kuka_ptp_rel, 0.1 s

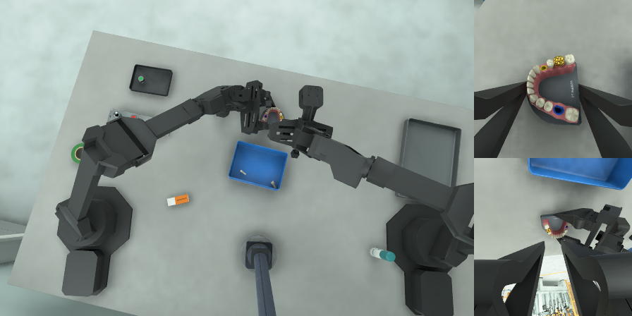R joints 63 16 93 -25 52 76, 342 -59 124, 46 17 -87, -4 99 17, 20. L joints 46 40 80 48 39 100, 401 -22 11, -2 -65 -76, -100 5 -2, 59. Camera 107 67 904, 18 1 -98, 6 -100 0

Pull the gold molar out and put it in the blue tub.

R: PTP_REL {A1 0.07, A2 1.27, A3 -0.90, A4 -1.47, A5 -0.22, A6 -2.55}
R: GRIP(20.4)
L: PTP_REL {A1 -0.01, A2 0.00, A3 0.02, A4 0.06, A5 -0.01, A6 -0.06}
L: GRIP(55.3)
